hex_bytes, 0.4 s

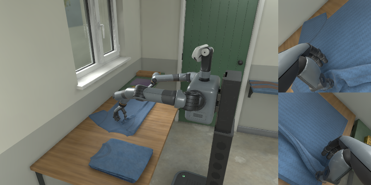R 99 858 1812, 25 96 -9, -90 26 34, 45, tips 17 16 123, 26 77 125, 6 78 125, -15 78 121. L -170 857 1388, 24 97 -10, 90 -26 -34, 46, tips 17 -15 124, 26 -78 125, 6 -78 125, -15 -78 121. Base. Camera 895, -1 41 91, 100 3 0

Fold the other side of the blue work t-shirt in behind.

8067FF8177688117FC86F8008008008008008008008008008008008007FD7FB81888E7FD7FE859800800800800800800800800800800800800800800800
